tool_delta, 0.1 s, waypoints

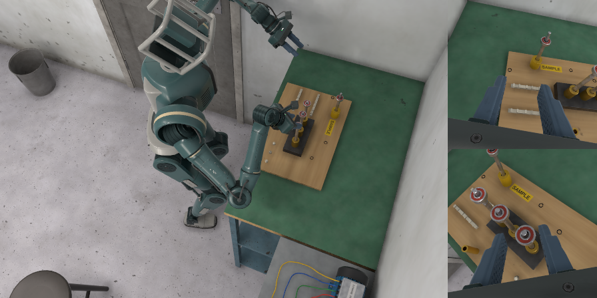R 187 1371 879, 59 73 33, 48 0 -88, 39. L 220 1336 1200, 72 59 -37, -47 1 -89, 39. Base. Camera 1601, -5 87 49, 100 6 0

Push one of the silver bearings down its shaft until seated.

R499500507500465500500 L500500500 B500500500
